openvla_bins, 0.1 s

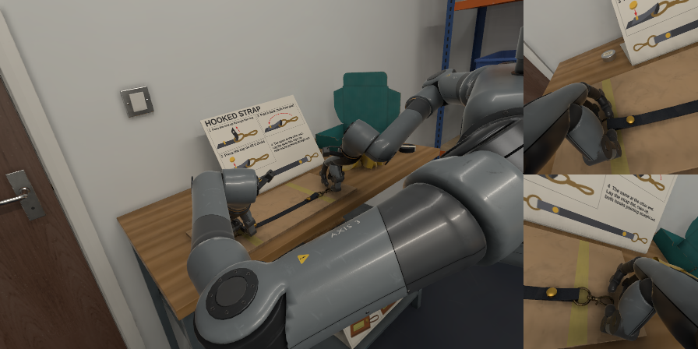R 219 44 941, -2 93 36, -16 -36 92, 9, tips 17 28 107, 26 64 109, 6 43 75, -13 41 66. L -47 151 789, 33 79 52, 73 14 -67, 9, tips 17 -28 107, 26 -65 109, 6 -43 75, -13 -40 67. Base. Camera 456, -14 -91 -39

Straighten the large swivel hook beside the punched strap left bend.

128 129 128 128 128 128 27 128 128 128 128 128 128 128 128 128 128 128 128 118 133 120 128 128 128 24 128 128 128 128 128 128 128 128 128 128 128 128 128 128 128
